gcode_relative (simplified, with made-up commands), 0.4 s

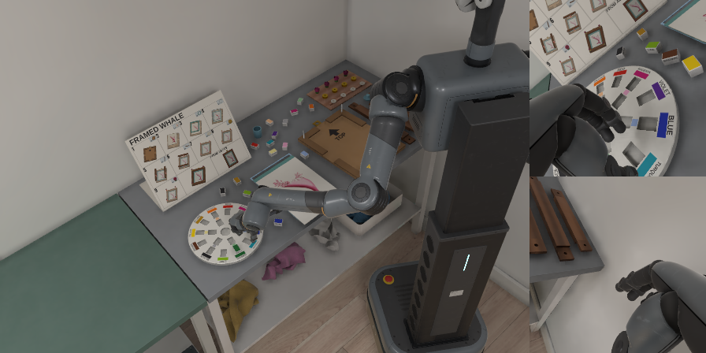R 291 -172 940, 1 1 -100, 92 -39 1, 96, tips 17 -13 122, 29 106 123, 6 107 125, -18 107 121. L 40 684 861, -1 -1 -100, -84 -55 2, 41, tips 17 -18 123, 26 -76 125, 6 -75 125, -13 -40 67. Base. Camera -1047 619 2252, 69 -1 -72, -12 -99 -10

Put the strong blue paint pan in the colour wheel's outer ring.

T2 G91 G1 X26.4 Y-43.5 Z2.2 A0.2 B-0.3 C15.9 S40.5
